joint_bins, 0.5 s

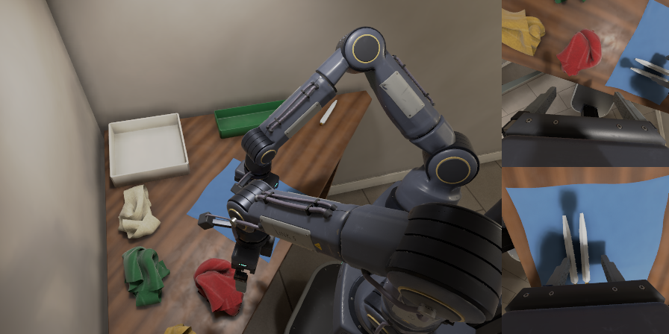R joints -9 59 26 91 -50 56 -27, 464 14 36, 0 0 -100, 100 0 0, 60. L joints -20 10 -19 119 -21 53 29, 360 234 160, 0 0 -100, 26 -97 0, 110. Torso joints 460. Base. Camera 223 521 889, 28 -55 -78, -86 -50 4

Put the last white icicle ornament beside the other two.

126 125 127 139 126 122 136 138 128 128 128 128 128 128 128 255 128 128 128 128
